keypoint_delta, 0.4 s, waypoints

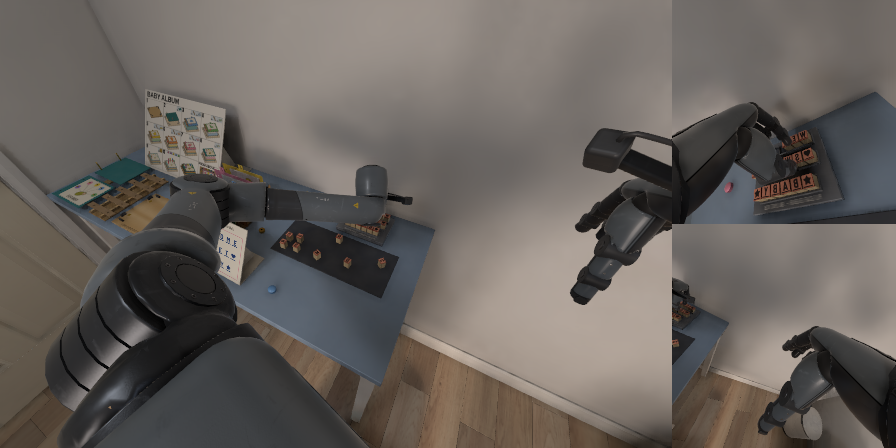R 294 239 181, 0 100 0, 65 0 76, 96, tips 17 -13 122, 29 106 123, 6 107 125, -18 107 121. L 128 549 582, 2 100 2, -24 3 -97, 11, tips 16 -27 124, 25 -66 125, 6 -44 71, -13 -41 63. Camera 621, 0 72 70, 100 0 0

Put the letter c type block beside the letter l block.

R499500500501499499501499499 L503502395485500503506502482t500500500i500500500m500500503r500501503
